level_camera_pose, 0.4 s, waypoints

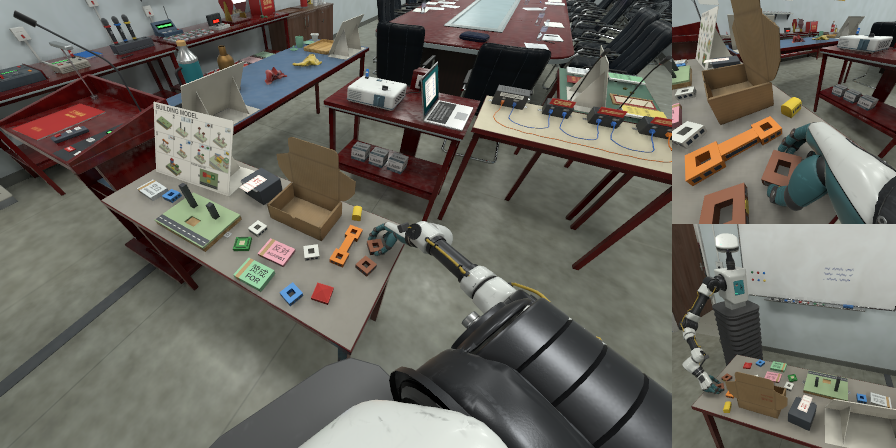R 137 711 536, -60 80 -10, -17 -1 99, 47, tips 15 15 125, 24 77 126, 7 78 125, -10 40 66, -22 39 60. Base. Head -31 48. Camera 729, 0 75 67, 100 0 0
R534678384440580490483499599047t500500500i500500500m500500500r500500500l500500500 B500500500 E500500

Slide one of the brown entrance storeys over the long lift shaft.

R534676384441580490483500599029t504538489i499482496m499483495r500500495l501500497 E501500
